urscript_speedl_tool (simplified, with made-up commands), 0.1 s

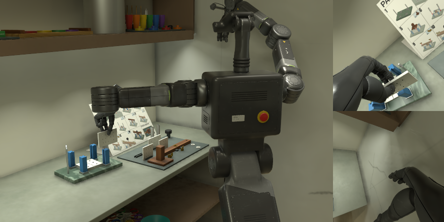R 304 107 2053, 0 100 0, -18 0 98, 96, tips 15 -12 123, 21 106 124, 4 106 125, -13 107 122, -28 104 102. L -283 512 1680, 0 100 0, 76 0 -65, 1, tips 15 -38 123, 24 -53 125, 6 -54 125, -10 -42 56, -22 -42 51. Base. Camera 1515, 0 24 97, 100 1 0

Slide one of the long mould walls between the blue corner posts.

right: speedl(in_tool([0.001, -0.003, -0.001, 0.00, 0.00, 0.00]), a=5)
right: rq_move(0)
right: set_thumb([0.000, 0.000, 0.000])
right: set_index([0.000, 0.000, 0.000])
right: set_middle([0.000, 0.000, 0.000])
right: set_ring([0.000, 0.000, 0.000])
right: set_little([0.000, 0.000, 0.000])
left: speedl(in_tool([-0.186, -0.004, 0.016, 0.00, 0.00, 0.07]), a=5)
left: rq_move(255)
left: set_thumb([0.000, 0.000, 0.000])
left: set_index([0.000, 0.000, 0.000])
left: set_middle([0.000, 0.000, 0.000])
left: set_ring([0.000, 0.000, 0.000])
left: set_little([0.000, 0.000, 0.000])
set_base([0.000, 0.000, 0.00])
